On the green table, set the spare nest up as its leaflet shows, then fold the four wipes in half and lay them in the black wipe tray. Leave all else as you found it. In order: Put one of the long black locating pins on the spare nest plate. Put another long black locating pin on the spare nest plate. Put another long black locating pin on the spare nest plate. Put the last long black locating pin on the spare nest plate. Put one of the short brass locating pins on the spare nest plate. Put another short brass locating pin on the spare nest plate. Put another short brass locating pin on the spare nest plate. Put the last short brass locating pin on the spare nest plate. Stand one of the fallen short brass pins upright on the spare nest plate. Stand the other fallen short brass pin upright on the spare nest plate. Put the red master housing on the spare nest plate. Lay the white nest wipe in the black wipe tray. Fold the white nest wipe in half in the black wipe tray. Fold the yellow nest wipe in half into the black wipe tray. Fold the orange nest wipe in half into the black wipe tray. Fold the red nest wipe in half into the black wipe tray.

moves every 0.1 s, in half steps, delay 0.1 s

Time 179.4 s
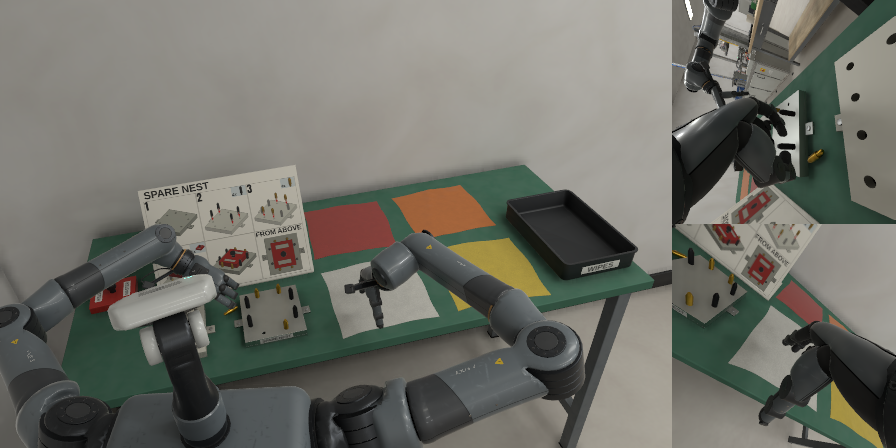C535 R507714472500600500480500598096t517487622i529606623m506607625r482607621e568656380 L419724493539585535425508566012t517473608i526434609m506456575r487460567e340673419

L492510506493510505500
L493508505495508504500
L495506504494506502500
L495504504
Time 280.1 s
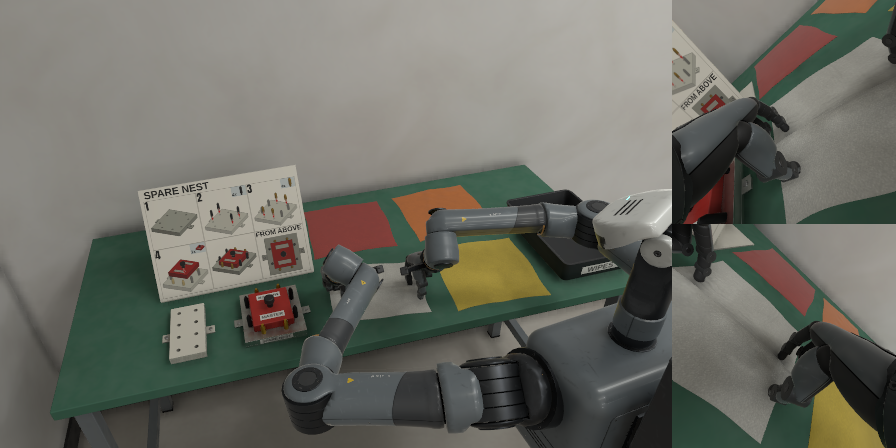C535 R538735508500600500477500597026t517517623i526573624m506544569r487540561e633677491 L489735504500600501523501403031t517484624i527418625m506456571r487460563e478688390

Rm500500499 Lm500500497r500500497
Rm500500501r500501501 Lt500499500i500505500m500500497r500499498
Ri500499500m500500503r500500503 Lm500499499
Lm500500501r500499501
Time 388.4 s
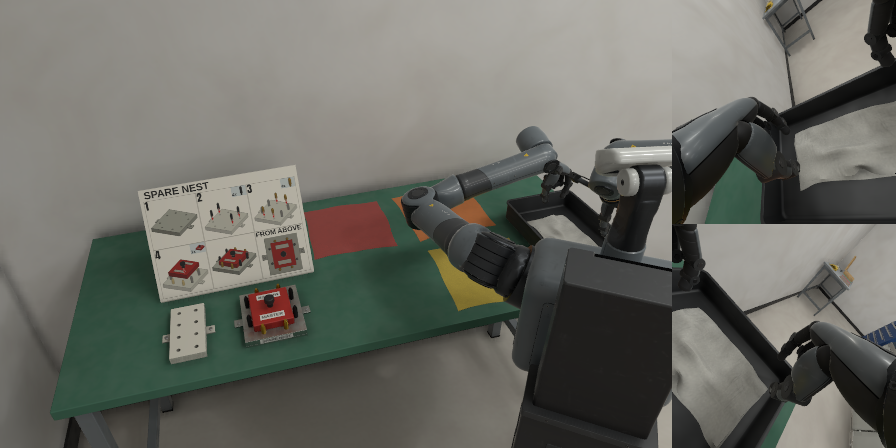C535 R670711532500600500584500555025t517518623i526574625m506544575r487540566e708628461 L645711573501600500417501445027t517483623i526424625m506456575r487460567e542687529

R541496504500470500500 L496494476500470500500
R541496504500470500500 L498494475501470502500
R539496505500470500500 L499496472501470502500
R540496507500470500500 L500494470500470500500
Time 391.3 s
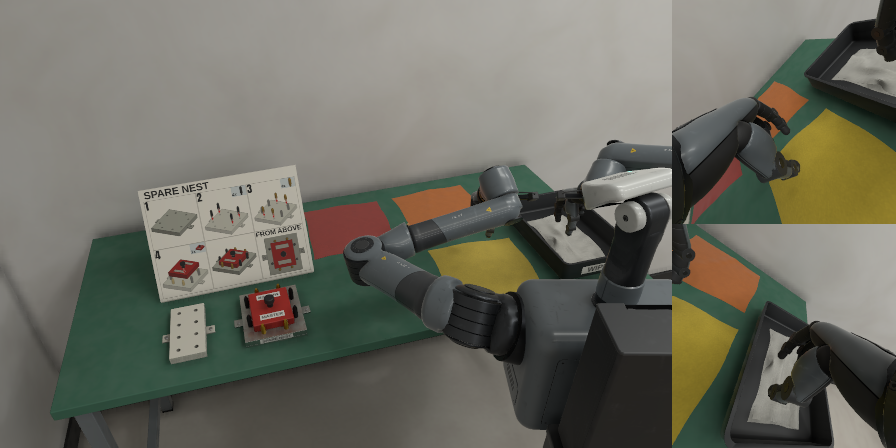C535 R634709535500600500500500600027t517516623i526576625m506544575r487540567e705635460 L584708535500600500500500400027t517483623i526424625m506456575r487460567e503687474

B479499547
R504500500 L503500501 B484499534
L503502503 B490499522
R503502503 L504502505
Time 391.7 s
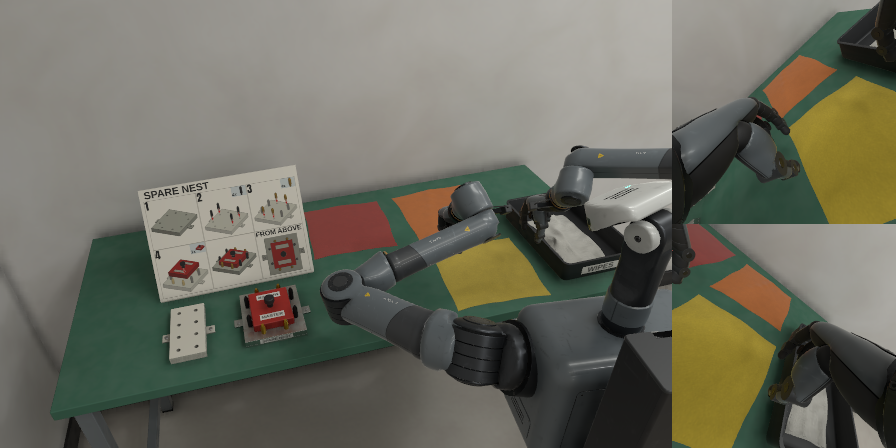C535 R614708528500600500485500599027t517516623i526576625m506544575r487540567e694635465 L564708521500600501515500401027t517483623i526424625m506456575r487460567e493687448

R503502503
hold
L502500499
hold
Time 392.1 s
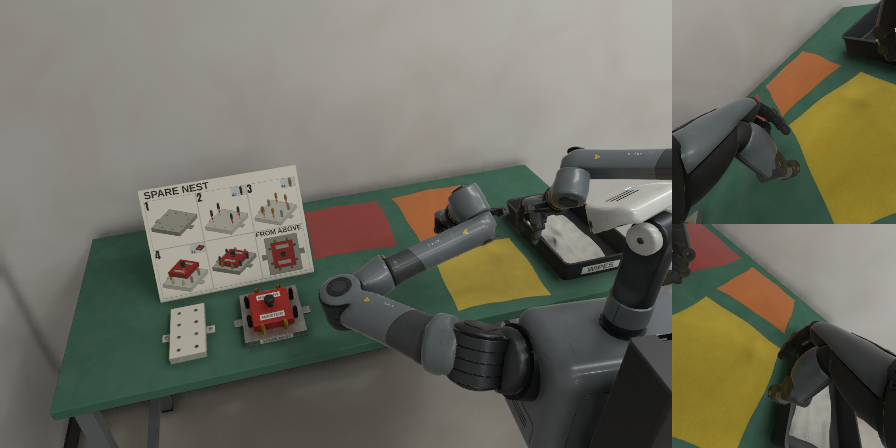C535 R613709528500600500484500599027t517516623i526576625m506544575r487540567e694636465 L563709520500600500517500401027t517483623i526424625m506456575r487460567e493687447

hold
hold
hold
hold
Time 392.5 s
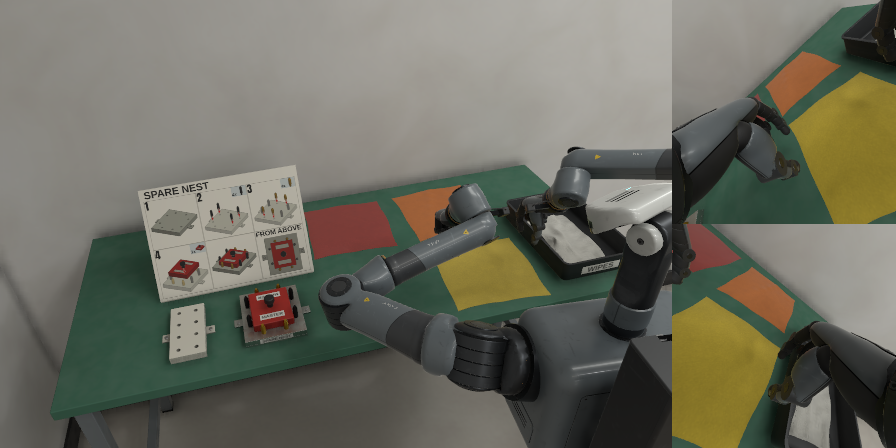C535 R612709528500600500484500599027t517516623i526576625m506544575r487540567e694636465 L563709519500600500517500401027t517483623i526424625m506456575r487460567e493687446

hold
R500502500 L500502500 B500500500
R500506500 L501506502
R501512502 L501512502
R501516502 L501516502
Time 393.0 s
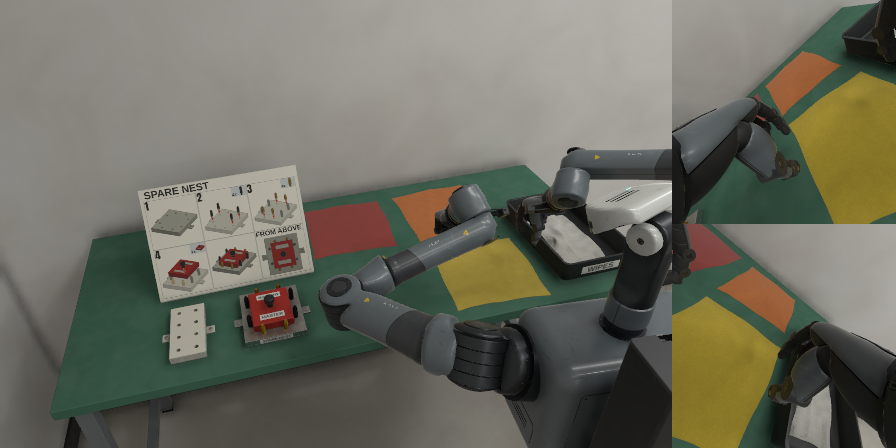C535 R612709528500600500484500599027t517516623i526576625m506544575r487540567e694636465 L562709520500600500517500401027t517483623i526424625m506456575r487460567e493687446

R500520504 L503522503
R500526504 L503528503
R502532504 L502532506
R502532504 L502532506
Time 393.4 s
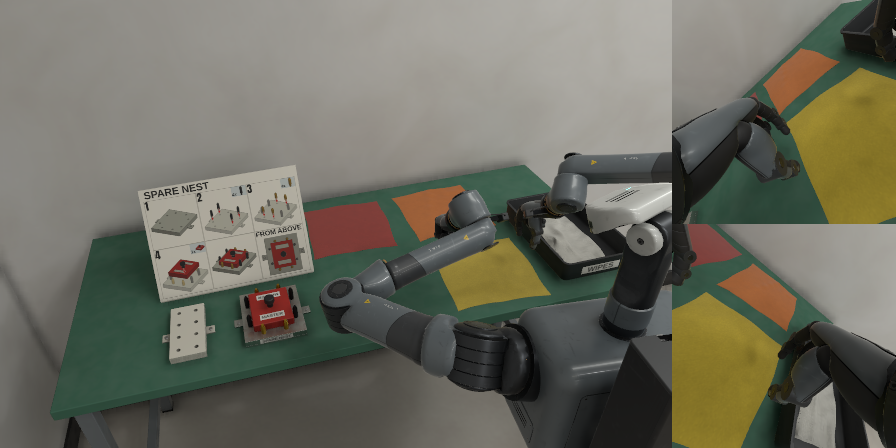C535 R612714529500600500484500599027t517516623i526576625m506544575r487540567e693637467 L563714520500600500517500401027t517483623i526424625m506456575r487460567e493689446

R500532504 L504534505
R500532504 L502534506
R500532504 L502532506
R501534502 L502534504
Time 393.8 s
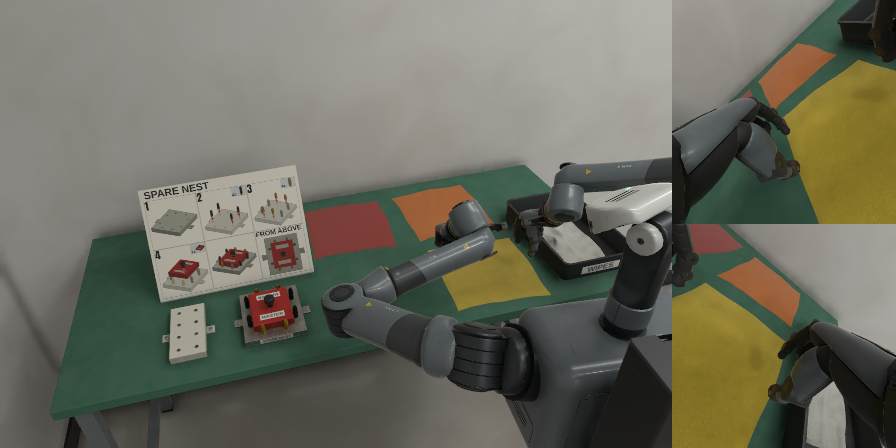C535 R612721530500600500484500599027t517516623i526576625m506544575r487540567e692639469 L564721522500600500517500401027t517483623i526424625m506456575r487460567e494692446

R501534502 L503534501
R501532502 L503534501
R500530500 L500532500
R500528500e491504508 L500530500
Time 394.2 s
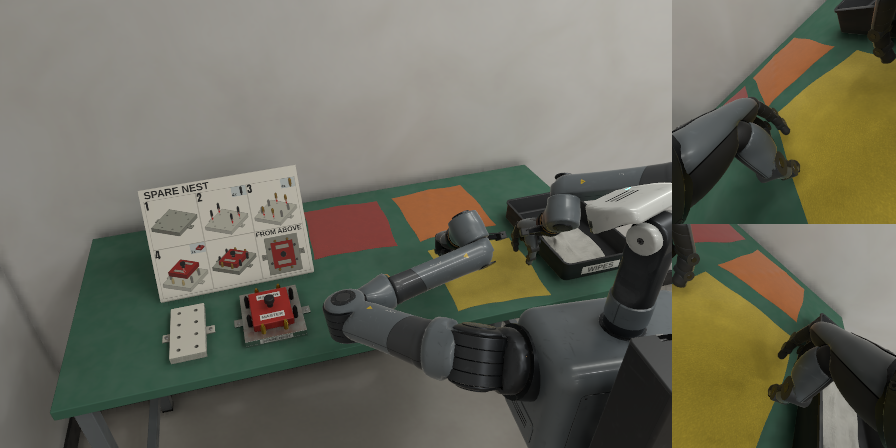C535 R613729530500600500484500599027t517516623i526576625m506544575r487540567e690643472 L564730522500600500517500401027t517483623i526424625m506456575r487460567e494697445

R499524498 L500524500
R500518500 L499518498
R502512499 L499512498
R500508500 L500508500
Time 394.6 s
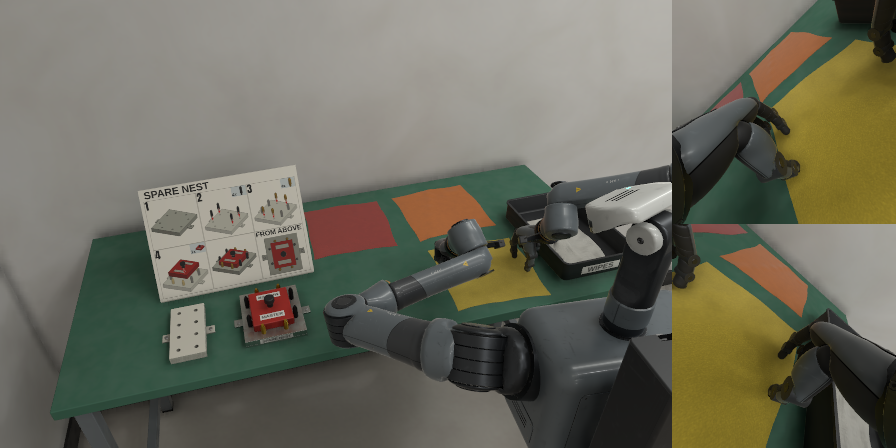C535 R612734530500600500484500599027t517516623i526576625m506544575r487540567e689643473 L564734522500600500517500401027t517483623i526424625m506456575r487460567e494698444

hold
R500500500
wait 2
R500500500 L500502500
R500502500 Lt499500500
R500504500 L500504500
hold
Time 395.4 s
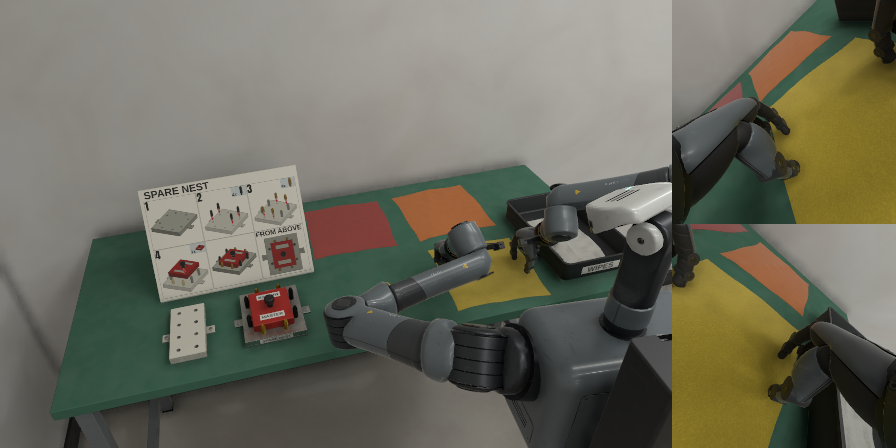C535 R612735530500600500484500599027t517516623i526576625m506544575r487540567e688644474 L564735522500600501517501401027t517483623i526424625m506456575r487460567e494699444

R500504500499498498500
hold
Rt500501500
hold
Rt500504500i500497500 Lt500498500i500503500
Rt500505500i500495500 Lt500495500i500505500
hold
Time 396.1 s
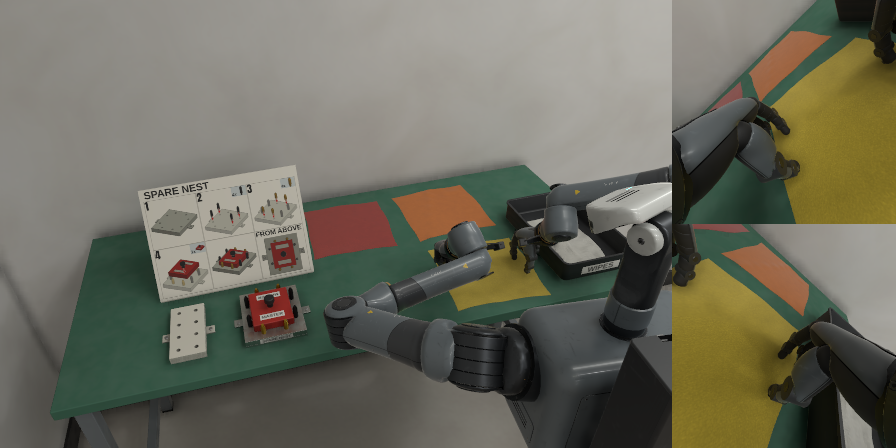C535 R612735530500600500483500599027t517517623i526576625m506544575r487540567e688644474 L564735522500600501517500401027t517483623i526424625m506456575r487460567e494699444

Rt500504500i500494500 Li500505500
Rt500504500i500494500 Lt500496500i499506500
Rt500504500i500493499 Lt500496500
Rt500504500i500498499 Lt500496500i500502500
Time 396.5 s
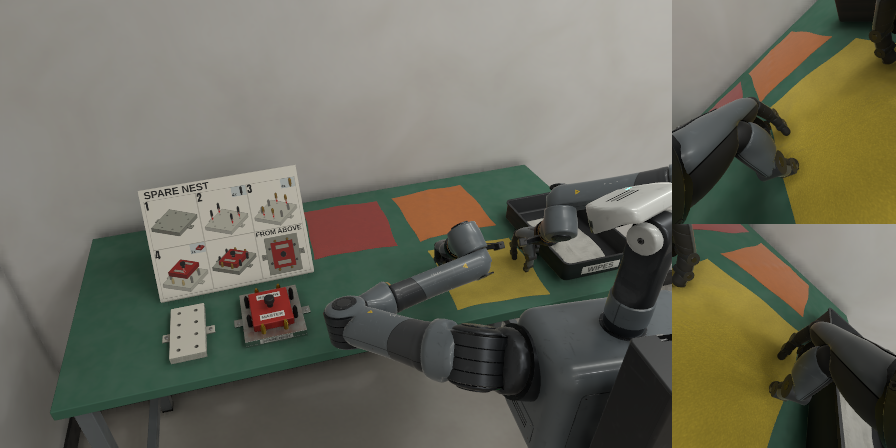C535 R612735530500600501483499599021t517522624i526574626m506544575r487540567e688644474 L564735522500600501517501401022t517480624i526426625m506456575r487460567e494699444

Rt500504500 Lt500496500
Rt500504500 Lt500496500i500501499
Rt500504500 Lt500496500
Rt500504500 Lt500496500
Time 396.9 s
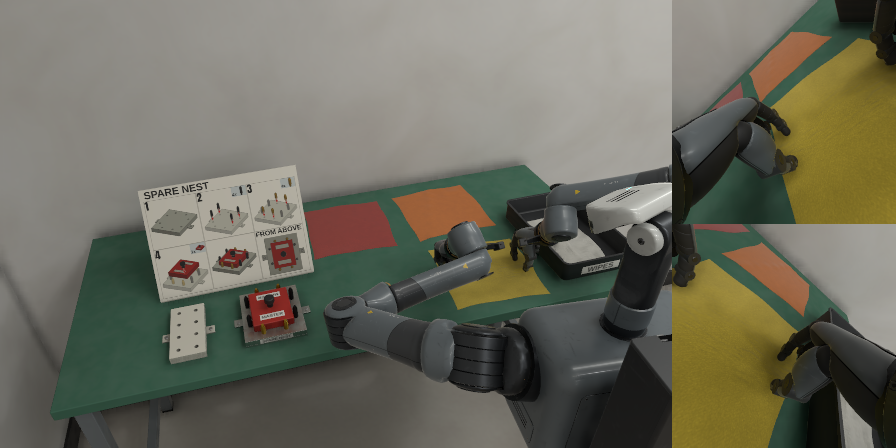C535 R612735530500600500483500599017t517525624i526572625m506544575r487540567e688644474 L564735522500600501517501401018t517475624i526425626m506456575r487460567e494699444

Rt500505500 Lt500496500
Rt500505500 Lt500496500
Rt500506499 Lt500495499i500499500
Rt500502499 Lt500494499
Rt501506498i500496499m500500499
Rt500501499i500499500m500500499 Lt501496499i500503500
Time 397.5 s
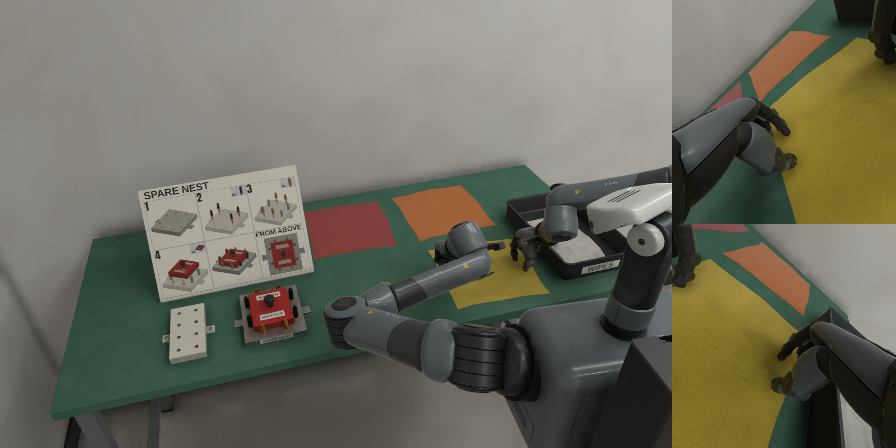C535 R612735530500600500483500599014t517527624i526571624m506544575r487540567e688644474 L564735522500600500517500401015t516472624i526426625m506456575r487460567e494699444

Rt501500500i500497501 Lt501492498i500507499m500500497r500500498
Rt500499500i500498501m500500501 Lt501489497i499510498r500500497
Rt500499500i500496500 Lt501490497i499509498m500500497r500500497
Rt500499500i500495500 Lt501492498m500500497r500500497
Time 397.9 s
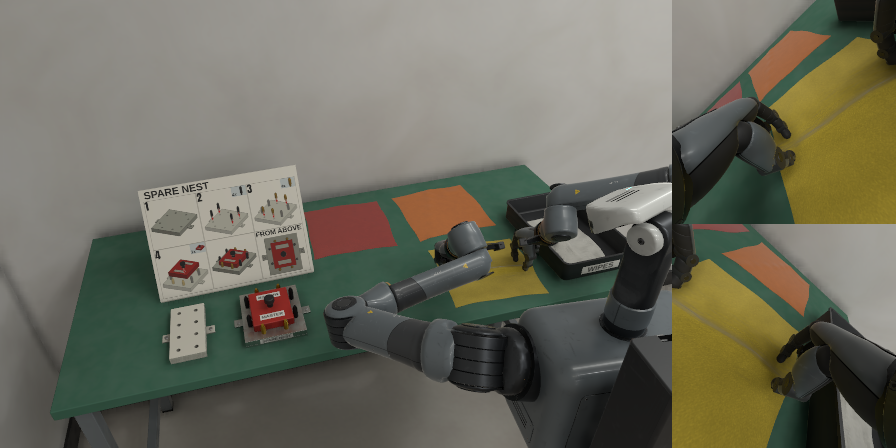C535 R612735530500600500483500599013t517527623i525568625m506544575r487540567e688644474 L564735522500600500517500401004t517465622i525434623m506456572r487460565e494699444

Ri500495500 Li500504499m500500497r500500497
Ri499495500 Lt500498500m500500497r500500497
Ri499493499 Lt500498500m500500497r500500497
Ri499492499 Lt500498500i500502500m500500497r500500497
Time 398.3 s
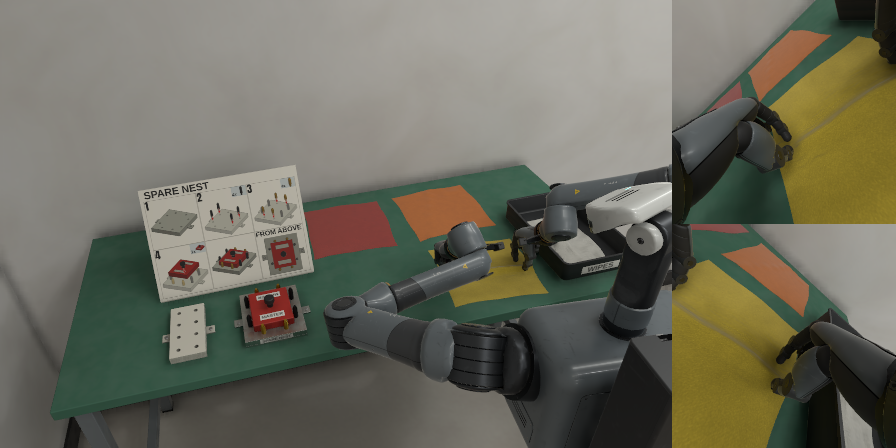C535 R612735530500600501483500599012t517526623i525565626m506544575r487540567e688644474 L564736522500600500517500401000t518460621i525439622m506456568r487460560e494699444

Rt500502500i499495499 Lt500498500i500502500m500500497
Rt500506499i499493498m500500498r500500499 Lt500498500i500502500m500500497r500499498
Rt501511498i499489496m500500497r500500497 Lt500498500i500502500m500500497
Rt501511497i499489496 Lt500498500i500502500m500499498r500499499
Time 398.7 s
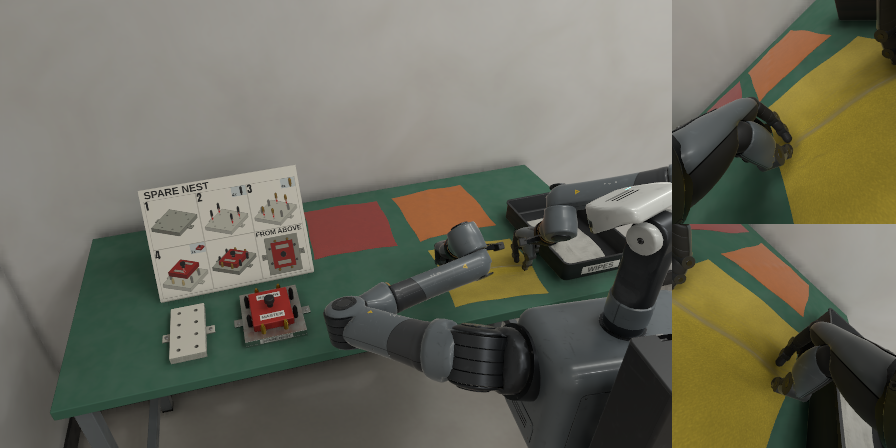C535 R612735530500600500483500599007t517529623i525560625m506544574r487540566e688644474 L564736522500600500517500401000t518458621i525440622m506456565r487459558e494699444

Rt501509498m500500497r500500497 Lt500498500i500503500r500499499
Rm500500497r500500497 Lt500498500r500499499
Rt499495502i500507503m500500503r500500503 Lt500497499i500502499r500499499
Rt499499502i500505504 Lt500497499i500503499
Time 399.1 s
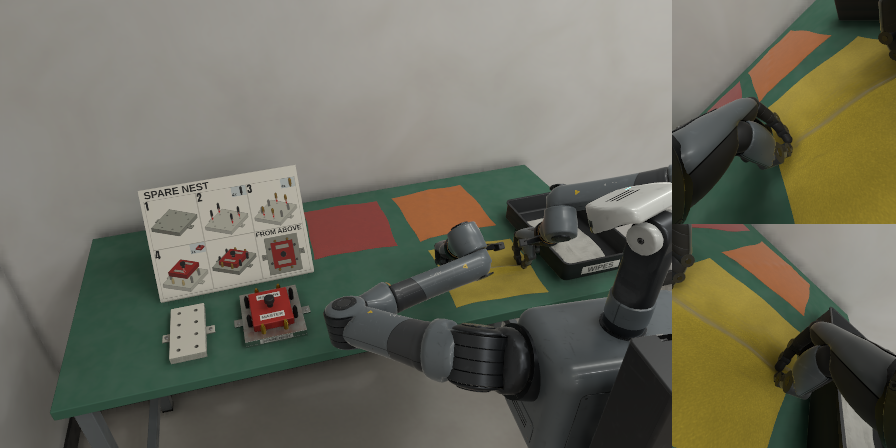C535 R612735530500600500483500599000t517536622i524551621m506544571r487540562e688644474 L564736522500600500517500401000t518456621i525442623m506455564r487458557e494699444

Ri500503503
Rt500502501i500498501
Rt500503501i500496501 Lt499506503i500494503m500501511r500502510
Rt500504500i500496500 Lt499504503i500497503
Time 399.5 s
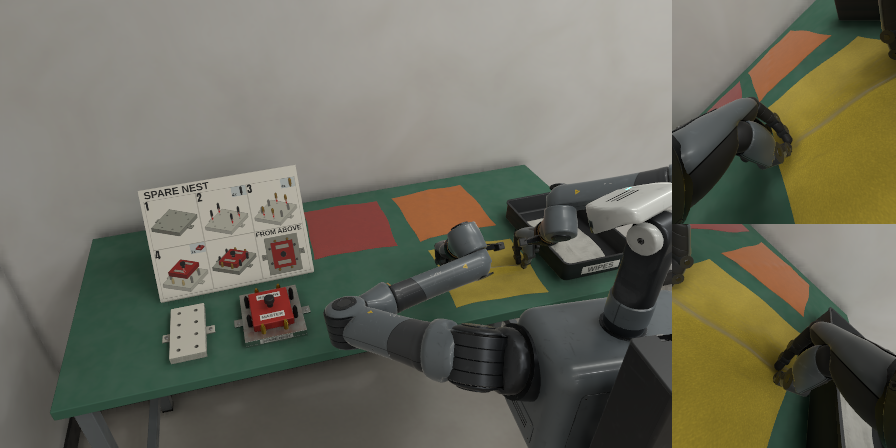C535 R612735530500600500483500599000t517536623i524554625m506544575r487540566e688644474 L564736522500600500517500401000t518455621i524443622m506455564r486457557e494699444

Rt500505500i500495499 Lt499502502i500499502
Rt500506500i500495499 Lt500498501i500502501
Rt500506500 Lt500497500i500504500m500500501
Rt500508499i500497499 Lt500496500i500504500
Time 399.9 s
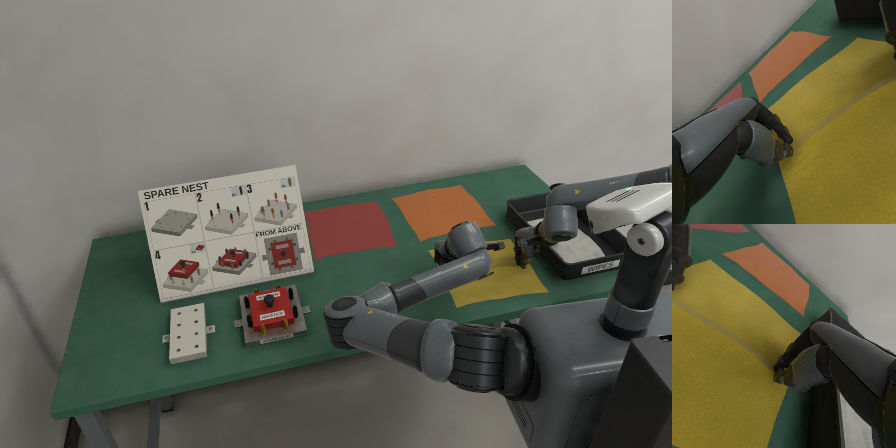C535 R612735530500600500483500599000t517538625i524550625m506544575r487540566e688644474 L564735522500600501517501401000t517458624i524443625m506456574r487459566e494699444

Li500505500
Rt501511496i499493497m500500498r500500498 Lt500497500i499506500
Rt501515495i499489496m500500497r500500497 Li499507499
Rt502515495 Li499508498
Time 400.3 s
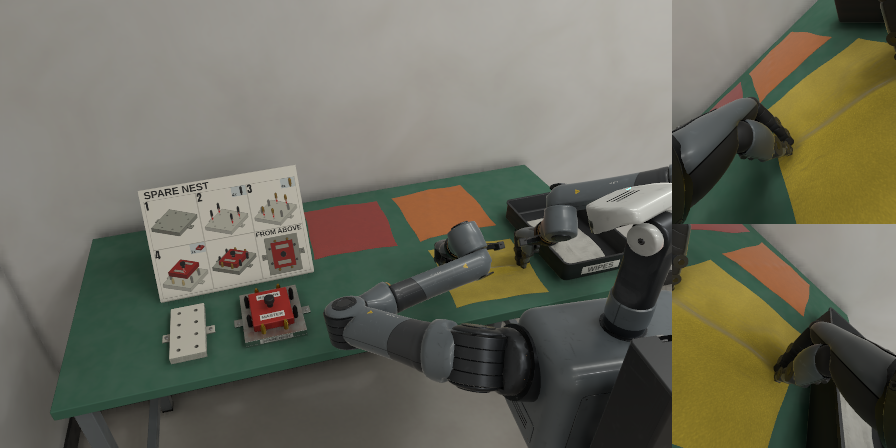C535 R612735530500600500483500599000t516540625i524549624m506544574r487540566e688644474 L564735522500600501517501401000t516456624i524445626m506456575r487459566e494699444

Rm500500497r500500497 Lt501495499
Ri499489495m500500497r500500497 Lt501490497i499510496m500500498r500500499
Rm500500497 Lt502486496i499514495m500500497r500500497
Rm500500497r500500497 Lt502486495m500500497
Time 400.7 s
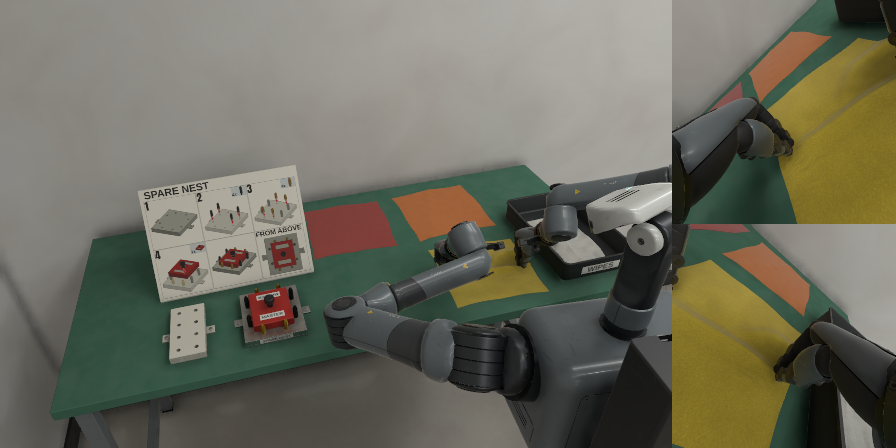C535 R612735530500600500483500599000t515541624i524549624m506544570r487540562e688644474 L564735522500600501517501401000t516456624i524447626m506456574r487459566e494699444

Rm500500497 L500504500m500500497r500500497
R502496504m500500497r500501497 L499496503i499514495m500500497r500500497
R502486506m500500497 L499486503m500500497
R500480504m500500497r500501498 L499480503m500500497r500500497
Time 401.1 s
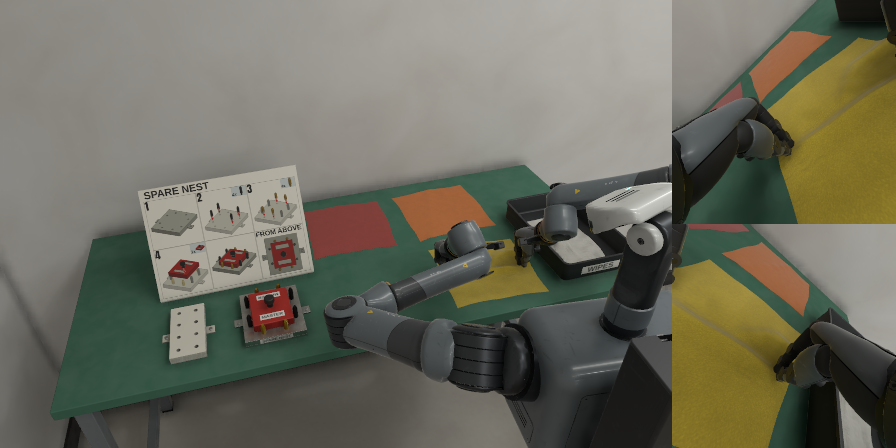C535 R612734530500600500483500599000t514542624i524548624m506544566r487541558e688644474 L564735523500600500517500401000t514455624i524449625m506456570r487459562e494698444

R498480501r500501499 L500480500m500500497r500500497e498484505
R499486498m500501498r500501499 L500486500m500500497
Rr500501499 Lm500500497r500499498
L500500500t503502500i500501500m500500498r500499500
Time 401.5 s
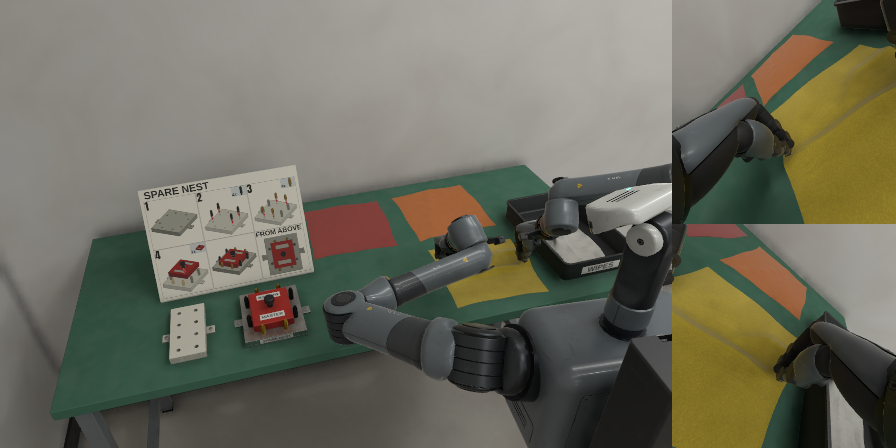C535 R612731531500600500483500599000t514542624i524549624m506545563r486542557e689643472 L564731523500600500517500401000t514455624i524449625m506455567r487459558e494696445

Rt503503499i500499500m500500502r500500502 Lm500501502r500500503
Rm500499505r500499504 Lm500501505r500501505
R500498500t502496500i500505501m500499505r500499505 L500498500t501505500i500494501r500501505
R500496500t501477502i502524503m500499506r500499505 L500496500t500524502i502475503m500500505r500500504
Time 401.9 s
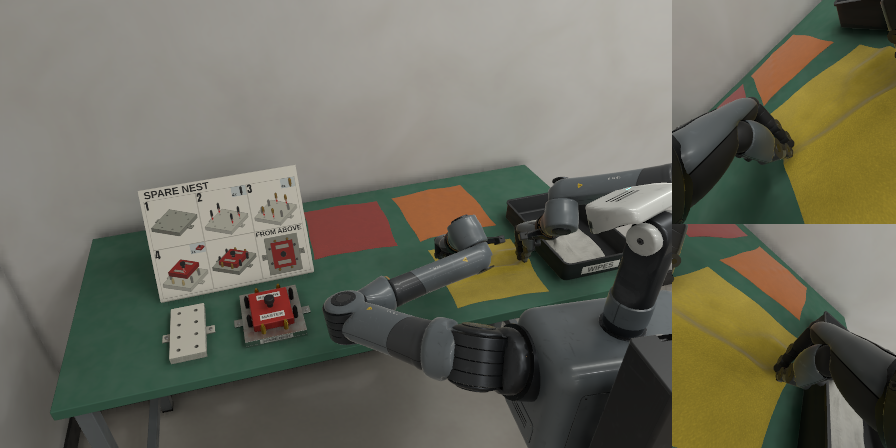C535 R612731531500600500483500599000t515540624i524550625m506544567r487542560e689642472 L564731523500600500517500401000t516460624i524449625m506456570r487460563e494696445

R500494500t500460500i503537502m500500507r500499505 L500494500t501536501i503464502m500500504r500500504
R500496500t501460499i503538500r500499505 Lt501539499i504464500m500500504
Ri503530497m500500504 L500498500i503472496
Ri502518496 Li502483496
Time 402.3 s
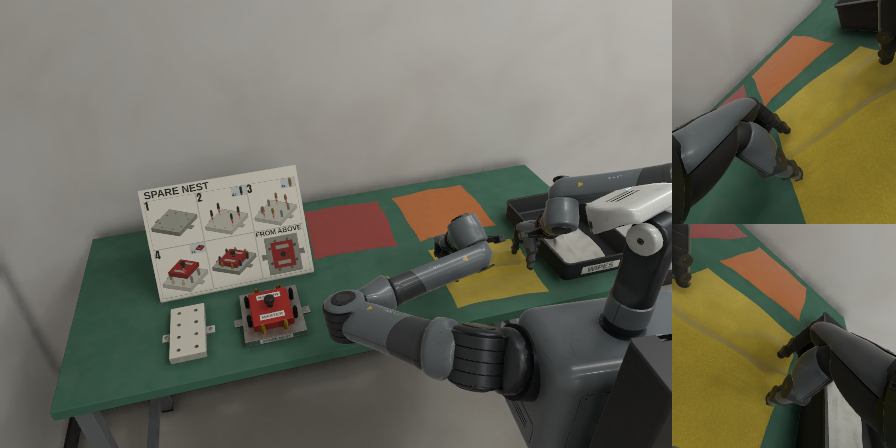C535 R612730531500600500483500599044t516503625i527583629m506544574r487540566e689642472 L564730523500600500517500401044t517496626i527417629m506457575r487460566e494696445

Ri501510497
Ri501506498 Lt500501499
Ri500505498
Ri500505498
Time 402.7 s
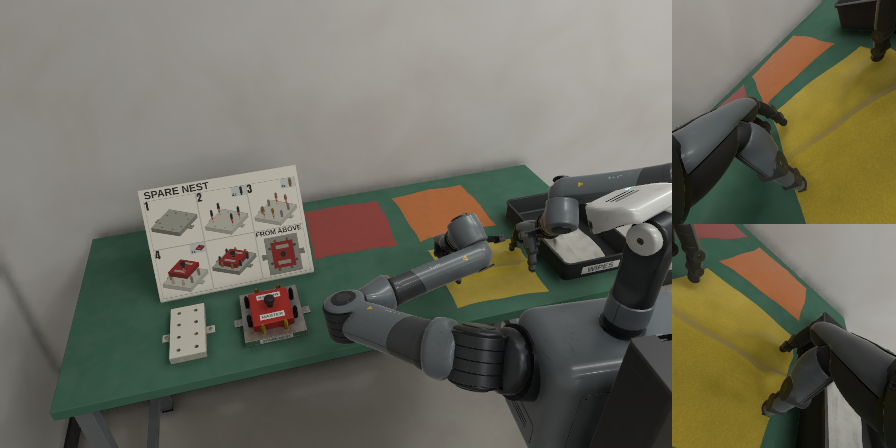C535 R612730531500600500483500599056t516496624i528592627m506544575r487540567e689642472 L564730523500600500517500401057t517504624i528404625m506457575r487459567e494696445

Ri500504498
Ri500504498
Ri500504498
Ri500504498
Ri500504498
Ri500504498
Ri501505498
Ri501505498
Ri500505498
Ri500504498
Ri500504498
R500502500i500504498
R500504500i500504498 L500504500
R500506500i500504498 L500508500
R500510500i500504498 L500512500
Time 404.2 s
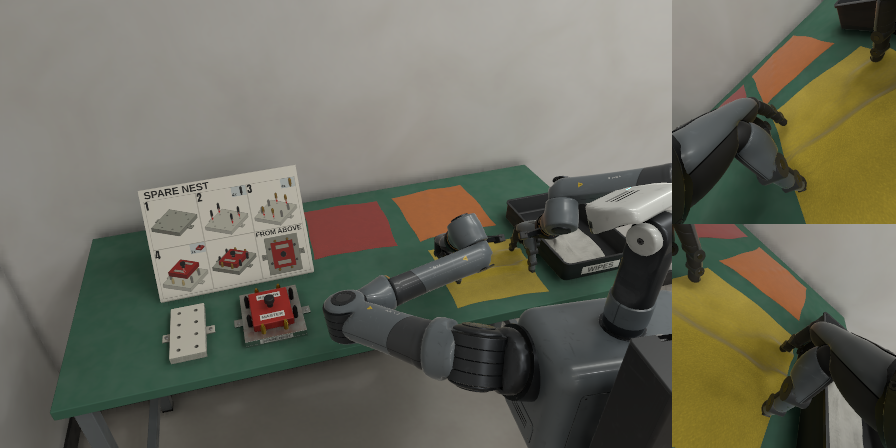C535 R612730531500600500483500599056t516496624i528592627m506544575r487540567e689642472 L564730523500600500517500401058t517504623i528404625m506457575r487459567e494696445

R500514500i500504498 L500514500
R500516500i500504498 L502514499
R500516500i500504498 L502514499
R499512498i500504498 L500510500
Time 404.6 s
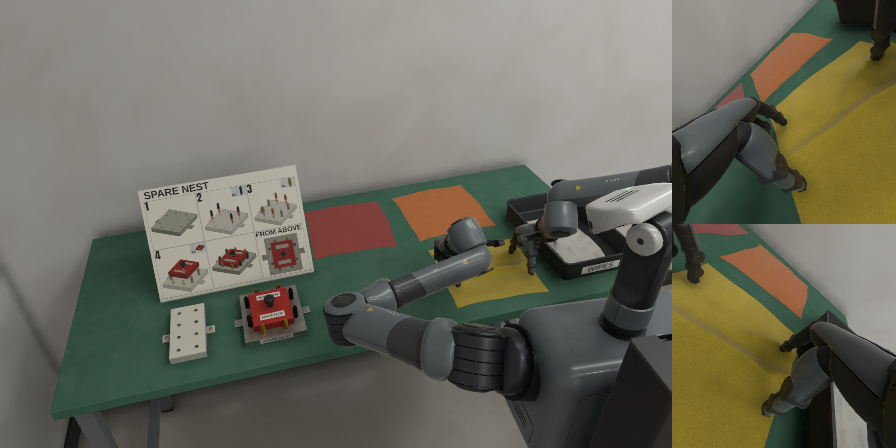C535 R612733531500600500483500599056t516496624i528592627m506544575r487540567e689644473 L564733523500600500517500401058t517504623i528404625m506456575r487459567e494697445

R499508498i500504498 L497508499
Ri501505498 L499506498
R502504499i501505497 L500504500
R500506500i501506496
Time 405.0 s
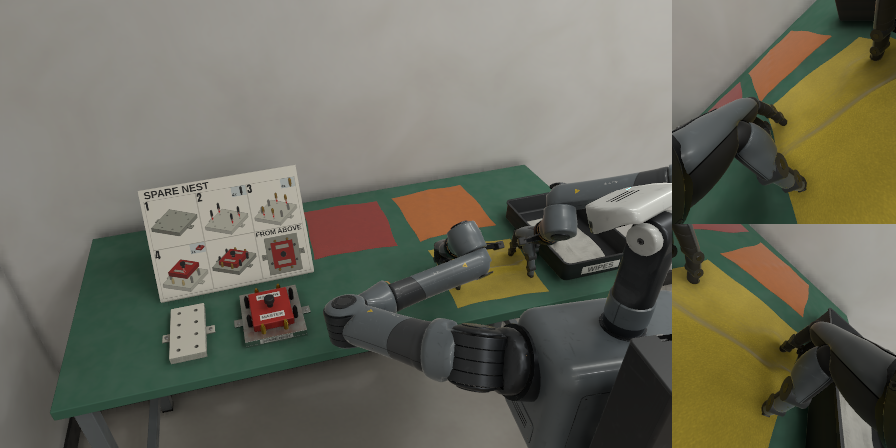C535 R612735531500600500483500599056t516496624i528592627m506544575r487540567e688644474 L564735523500600500517500401058t517504623i528404625m506457575r487459567e494698444

R500504500i501505495
Ri501505496
Rt501500500i500501500
Ri500499502
